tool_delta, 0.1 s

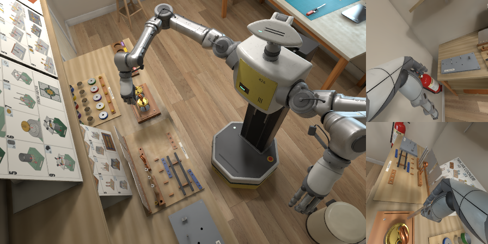R -359 1027 772, 1 100 2, -7 2 -100, 0, tips 17 39 134, 18 63 136, 7 47 76, -11 44 68. L 315 775 202, 0 100 0, 58 0 82, 104, tips 9 10 133, 25 -112 135, 6 -113 136, -11 -113 131. Base. Camera 2061, -7 85 52, 100 8 0

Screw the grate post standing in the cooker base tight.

R501500500499500548501t501511497i502485495m500500498r500500498 L500500500500500500499t500499501i500500500m501501499r500500500 B500500500
